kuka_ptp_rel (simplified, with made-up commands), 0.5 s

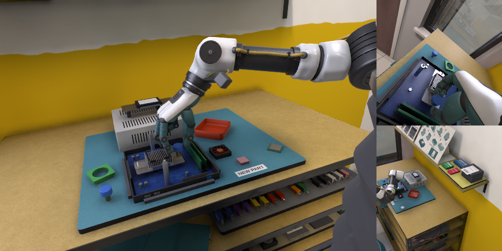R joints -3 39 103 57 -64 -29, 417 -358 69, -1 0 -100, 82 57 -1, 29, tips 14 24 124, 24 68 125, 7 69 125, -10 42 58, -22 41 52. Torso joints 455. Base. Camera 234 118 356, 28 -86 -42, -96 -27 -7

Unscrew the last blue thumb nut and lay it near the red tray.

PTP_REL {A1 -0.65, A2 -19.39, A3 3.26, A4 -50.85, A5 -6.86, A6 52.79}
GRIP(29.5)
SET_ring({ring_x 0.0, ring_y -1.1, ring_z 2.5})
SET_little({little_x -0.2, little_y -0.7, little_z 3.7})
